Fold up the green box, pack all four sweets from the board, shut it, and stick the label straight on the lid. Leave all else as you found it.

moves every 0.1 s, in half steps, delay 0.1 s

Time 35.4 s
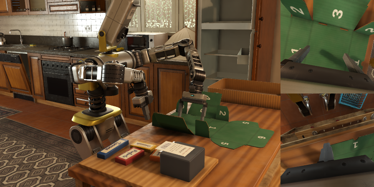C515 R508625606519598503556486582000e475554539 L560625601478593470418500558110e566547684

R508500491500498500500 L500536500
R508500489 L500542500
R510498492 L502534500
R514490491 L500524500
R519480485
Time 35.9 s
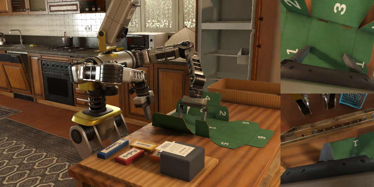C515 R510624604519598503555486582000e473553537 L560631601478593469418500558110e566550683

R524470482e487476493
R529464479502500500500
R540462473505500505500
R547466467506500509500 L500524502500500500500
R554472464508500512500
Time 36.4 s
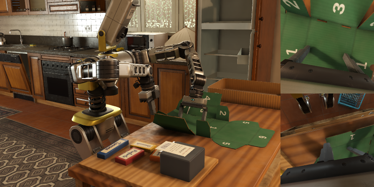C515 R517615599515599507555486582000e470549536 L560631601478592469418500557110e567550683

R556482462508502512500
R559496461509502514500
R557508460509500514500
R550522465507500514500
R538532473508500512500 L497522504
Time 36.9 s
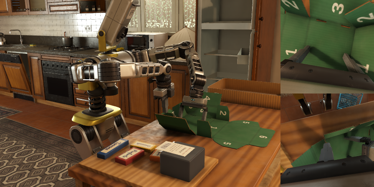C515 R530612591504599515557485581000e472551537 L560631601478592468418500557110e567550683

R522530484504500509500 L500504508
L503478517
L507440526
L508406530e489448545
L498400540e485446556
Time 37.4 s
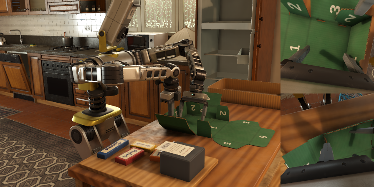C515 R535614588501599517558485580000e475554538 L561620606478593469418500557110e565544690

L482410551
L457444561
L439484559502500500460
L439528539502500500460
L450556515500500500460
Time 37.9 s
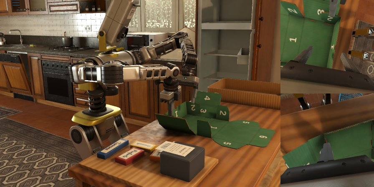C515 R535614588501599517558485580000e474554538 L551608619479593469418500557078e562538704

L468566496500500500460
L480560486500500500475e514528470
L490536488e511528484
Le504512493
L502502500
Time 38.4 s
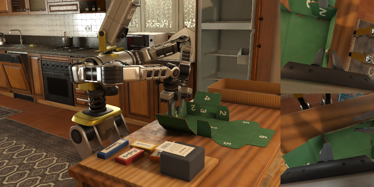C515 R535614588501599517558485580000e474554538 L545621618479593469418501557028e564543701

L502500500500500502472
hold
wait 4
L500502498
L500510498
L500518498
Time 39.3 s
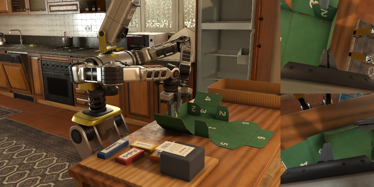C515 R535615588501599517558486580000e475554538 L545621618478593469418500557003e564544701

L500520498
L500520498502500500500
hold
hold
R499486496500514502500
R504464489500528502500
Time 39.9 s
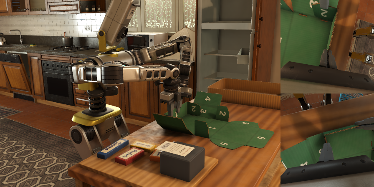C515 R534614588501599516561486578000e474554538 L545621618479592469418501558003e564544701

R518450479498540498500
R533454468496546497500e493464503
R552466455496552497500
R570482445497558495518
R582492437499562494500
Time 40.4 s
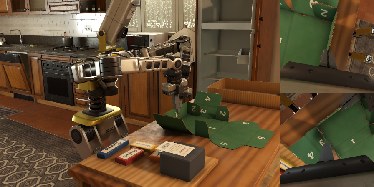C515 R543604580509599512586486549000e474547539 L545621618479592469418501558003e564544701

R588496434500562492500
R587502433502562490500
R584510437504564489500
R579526442504564489500
R573546451507562487500
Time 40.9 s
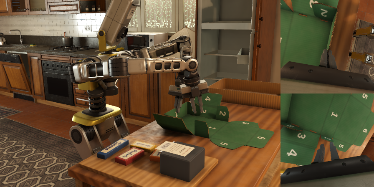C515 R565604563522597505597478493018e481549545 L545621618479593469418501558003e564544701

R565566460507560487500
R553576468509556487500
R536564481506542489500
R520546490504528491500
R504532503503514495500
